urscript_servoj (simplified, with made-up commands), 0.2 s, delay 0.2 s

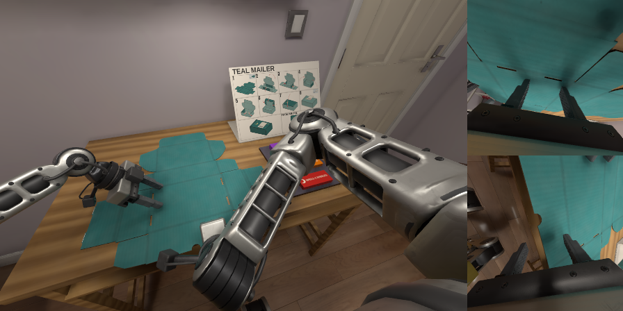R joints 80 12 -113 135 -140 100 38, 288 -30 12, 53 0 -85, 85 0 53, 70. L joints 60 44 -70 92 -84 65 -52, 467 106 18, 0 -58 -81, 100 0 0, 60. Torso joints 353. Base. Head -17 41. Camera 119 -25 434, 72 -22 -66, -29 -96 0
right: servoj([1.3946, 0.2008, -1.9769, 2.3628, -2.4479, 1.7453, 0.6644])
right: rq_move(92)
left: servoj([1.0494, 0.7716, -1.2260, 1.6092, -1.4591, 1.1316, -0.9061])
left: rq_move(117)
set_torso([0.353])
set_base([0.000, 0.000, 0.0000])
set_head([-0.2989, 0.7223])

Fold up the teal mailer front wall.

right: servoj([1.4640, 0.2785, -1.9199, 2.3205, -2.3857, 1.6593, 0.5496])
left: servoj([1.0406, 0.7634, -1.2361, 1.5942, -1.4727, 1.1245, -0.9123])
left: rq_move(116)
set_head([-0.2970, 0.7219])
